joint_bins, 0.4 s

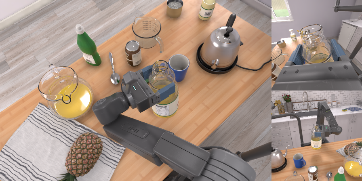R joints -9 8 122 -74 110 -55, 313 -134 265, -28 -96 2, -95 28 15, 74. Camera 146 100 762, 35 -28 -89, -72 -69 -7

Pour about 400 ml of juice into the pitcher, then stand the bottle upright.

158 120 155 143 130 174 173
